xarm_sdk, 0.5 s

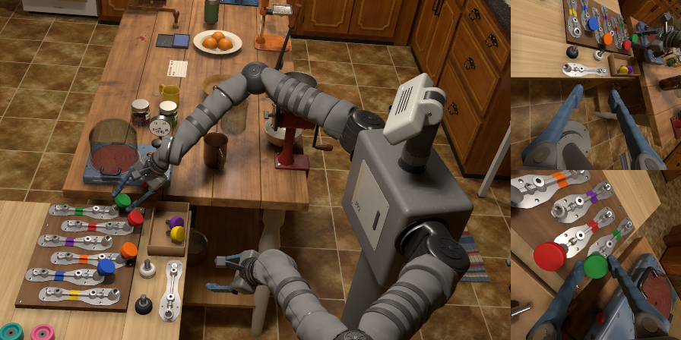R 706 -409 22, 59 -7 -80, 62 -59 51, 46. L 485 10 122, 40 -58 -70, -45 -80 40, 53. Camera 711 994 1346, -22 -73 -65, -97 21 9
right.set_servo_cartesian([705.7, -408.7, 21.9, 147.4, -18.1, 57.5])
right.set_gripper_position(317)
left.set_servo_cartesian([484.7, 9.7, 121.6, 150.1, -35.8, -10.9])
left.set_gripper_position(366)

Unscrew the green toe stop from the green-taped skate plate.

right.set_servo_cartesian([706.4, -407.6, 25.5, 163.1, -34.3, 18.6])
right.set_gripper_position(387)
left.set_servo_cartesian([484.4, 10.0, 121.8, 150.1, -35.8, -10.9])
